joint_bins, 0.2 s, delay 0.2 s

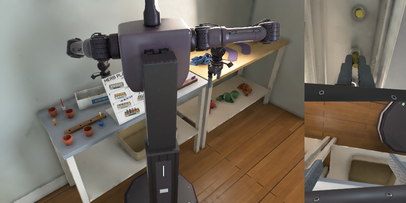R joints 68 101 -91 128 -69 -10 71, 277 -401 198, 0 0 -100, -70 72 0, 110. L joints 70 36 -105 62 -59 -2 44, 533 279 49, 0 -1 -100, 96 27 0, 9. Torso joints 870. Base. Camera -922 118 985, 80 -8 -59, -13 -99 -4

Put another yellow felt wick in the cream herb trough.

128 129 128 129 128 128 128 255 128 129 128 129 128 127 128 14 128 128 128 128
